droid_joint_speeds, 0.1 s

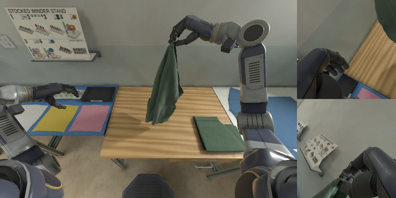R joints 37 71 -33 87 96 -64 -25, 568 -96 743, 38 64 -67, 34 58 74, 0, tips 14 36 125, 21 52 126, 4 51 127, -12 47 122, -28 49 109. L joints 63 45 -18 96 71 -107 -42, 446 387 515, 21 -15 -96, -78 57 -26, 60, tips 15 -9 124, 21 -84 125, 4 -84 125, -13 -84 122, -28 -87 109. Torso joints 713. Base. Head 0 49. Camera 113 1 911, 66 0 -75, 0 -100 0

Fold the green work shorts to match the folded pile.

[0.00, 0.03, -0.02, -0.03, 0.02, 0.01, 0.00, 1.00, 0.000, 0.000, 0.000, 0.000, 0.000, 0.000, 0.000, 0.000, 0.000, 0.000, 0.000, 0.000, 0.000, 0.000, 0.000, -0.01, 0.02, 0.00, -0.04, -0.01, 0.01, -0.02, 0.38, 0.000, 0.000, 0.000, 0.000, 0.000, 0.000, 0.000, 0.000, 0.000, 0.000, 0.000, 0.000, 0.000, 0.000, 0.000, 0.091, 0.000, 0.000, 0.00, 0.00, 0.00]
